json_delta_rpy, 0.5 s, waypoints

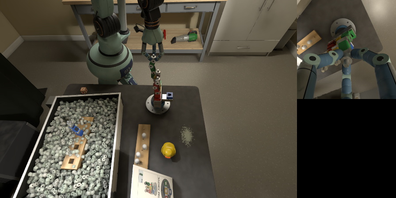R 340 -99 341, 3 -2 -100, 60 80 0, 18, tips 0 -16 146, 15 9 146, -16 9 146. Base. Camera 640 -603 802, -34 49 -81, 86 51 -5

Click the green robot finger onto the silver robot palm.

{"arm": {"position": {"x": 16.9, "y": 11.4, "z": -19.5}, "rotation": {"roll": -0.2, "pitch": -0.4, "yaw": 4.5}, "grip": 0.02, "thumb": {"thumb_x": 0.0, "thumb_y": 10.7, "thumb_z": -5.0}, "index": {"index_x": -12.1, "index_y": -8.6, "index_z": -7.0}, "middle": {"middle_x": 13.8, "middle_y": -8.0, "middle_z": -7.9}}}
